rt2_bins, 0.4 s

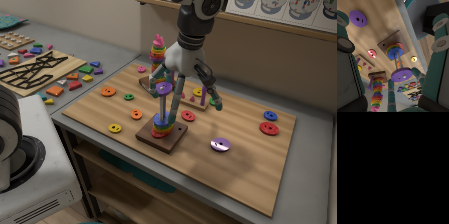R 474 4 198, -7 16 -99, -49 85 17, 137, tips 0 -118 127, 109 -36 131, 36 43 147, -36 41 147, -109 -36 131. Base. Camera 157 -409 570, 44 62 -65, 83 -56 3

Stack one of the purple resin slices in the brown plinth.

0 128 128 81 128 128 128 58 128 128 128 128 128 128 128 128 128 128 128 128 128 128 128 128 128 128
